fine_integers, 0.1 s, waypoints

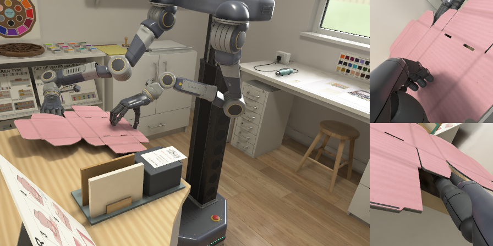R 585 -164 775, 12 39 -91, 29 87 41, 30, tips 56 104 75, 27 145 96, 5 154 102, -18 145 97, -40 120 89. L 384 17 837, 30 6 -95, -92 28 -27, 76, tips 15 -1 125, 21 -93 125, 4 -92 125, -12 -93 122, -28 -94 108. Base. Camera 916 985 1389, -59 -68 -43, -78 62 10
58481,-16365,77503,4876,29767,6323,3043,5557,10382,7456,2725,14492,9552,455,15358,10231,-1767,14502,9746,-3954,12019,8866,38369,1663,83739,-17288,22717,-1915,7609,1543,-126,12498,2147,-9254,12502,401,-9217,12511,-1242,-9286,12161,-2788,-9382,10755,0,0,0

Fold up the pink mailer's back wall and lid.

58666,-14748,77551,5144,29663,6301,3031,5584,10332,7528,2719,14515,9543,447,15360,10241,-1768,14513,9733,-3943,12248,8531,38393,1635,83716,-17401,22883,-1755,7549,1522,-133,12407,2094,-9171,12544,409,-9224,12531,-1245,-9270,12162,-2786,-9382,10762,-16,-10,2
